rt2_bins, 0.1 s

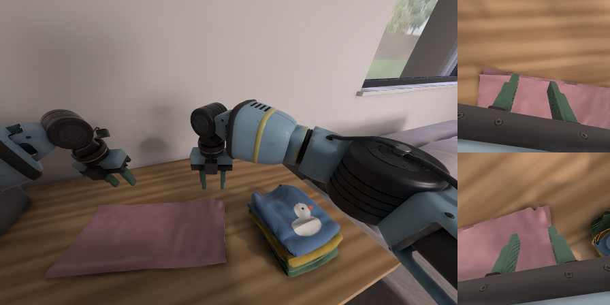R 609 47 860, 5 2 -100, 1 -100 -2, 45. L 617 328 862, 29 -7 -96, 2 -100 8, 45. Base. Head 0 30. Camera 250 0 1181, 87 0 -50, 0 -100 0

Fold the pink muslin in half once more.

0 115 126 126 128 126 128 144 127 118 128 128 132 128 144 128 128 128 128 128
